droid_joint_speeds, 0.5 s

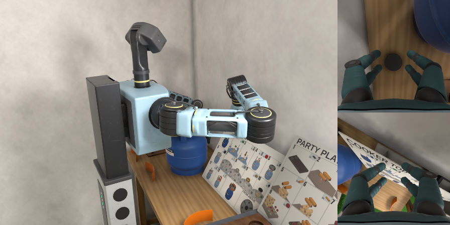R joints 86 46 -76 117 -98 90 -45, 461 -117 992, 25 11 -96, 42 -91 0, 32, tips 19 -24 131, 19 24 131, -19 24 131, -19 -24 131. L joints 75 58 -98 84 100 -63 15, 489 284 769, -3 -27 -96, -99 11 0, 53, tips 18 35 131, 19 -35 131, -19 -35 131, -19 35 131. Torso joints 660. Base. Camera -308 -1053 1466, 39 87 -31, 90 -42 -5

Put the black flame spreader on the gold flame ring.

[0.00, 0.00, 0.00, 0.00, 0.00, 0.00, 0.00, 0.72, 0.000, 0.000, 0.000, 0.000, 0.000, 0.000, 0.000, 0.000, 0.000, 0.000, 0.000, 0.000, 0.09, -0.07, -0.13, 0.08, -0.30, -0.07, 0.26, 0.52, 0.000, 0.000, 0.000, 0.000, 0.000, 0.000, 0.000, 0.000, 0.000, 0.000, 0.000, 0.000, 0.000, 0.000, 0.000, 0.000]
